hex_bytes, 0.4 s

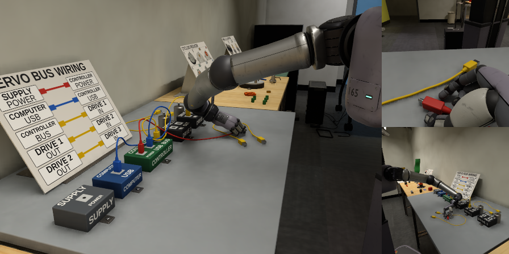R 174 378 1115, 54 68 49, 67 0 -75, 14, tips 14 21 104, 13 58 105, 5 37 62, -8 34 55. Base. Camera 1209, 0 31 95, 100 0 0

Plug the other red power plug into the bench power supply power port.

800800800800800800DD47FC84F8027FA7B580A800800800800800800800800800
